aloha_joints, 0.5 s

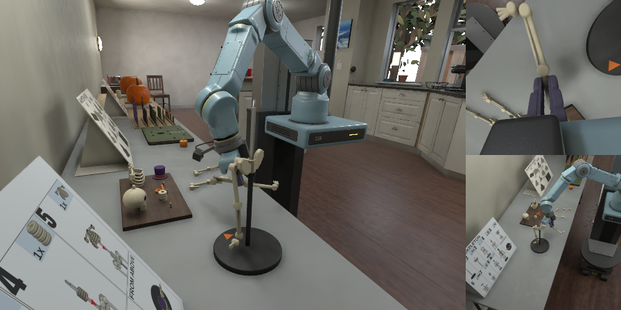R joints 66 60 9 83 -9 59 -142, 370 -467 95, 10 29 -95, 87 -48 -6, 7. Torso joints 573. Camera 931 -744 363, -86 40 -31, 41 91 2
[1.153, 1.040, 0.153, 1.442, -0.151, 1.032, -2.484, 0.10, 0.573]

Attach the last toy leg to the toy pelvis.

[0.667, 0.879, -0.242, 1.497, -0.369, 1.113, -1.946, 0.00, 0.573]
